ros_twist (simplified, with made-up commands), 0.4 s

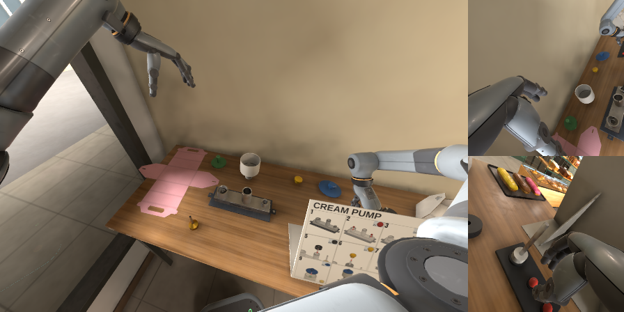R 313 -597 889, 0 -1 -100, -100 1 0, 39, tips 17 19 124, 26 74 125, 6 75 125, -13 40 66. L 633 46 1334, 0 -1 -100, -48 88 0, 96, tips 17 13 122, 29 -106 123, 6 -107 125, -18 -107 121. Base. Camera 131 -20 1503, 71 -17 -69, -23 -97 0

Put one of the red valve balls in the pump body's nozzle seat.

right_twist: {linear: {x: 0.000, y: 0.000, z: 0.000}, angular: {x: 0.00, y: 0.00, z: 0.00}}
right_gripper: {position: 0.036}
right_thumb: {thumb_x: 0.000, thumb_y: -0.012, thumb_z: 0.001}
right_index: {index_x: 0.002, index_y: 0.013, index_z: 0.001}
right_middle: {middle_x: 0.000, middle_y: 0.010, middle_z: 0.001}
right_ring: {ring_x: 0.000, ring_y: -0.002, ring_z: 0.003}
left_twist: {linear: {x: 0.000, y: 0.000, z: 0.000}, angular: {x: 0.00, y: 0.00, z: 0.00}}
left_gripper: {position: 0.096}
left_thumb: {thumb_x: 0.000, thumb_y: 0.000, thumb_z: 0.000}
left_index: {index_x: 0.000, index_y: 0.000, index_z: 0.000}
left_middle: {middle_x: 0.000, middle_y: 0.000, middle_z: 0.000}
left_ring: {ring_x: 0.000, ring_y: 0.000, ring_z: 0.000}
cmd_vel: {linear: {x: 0.000, y: 0.000}, angular: {z: 0.000}}
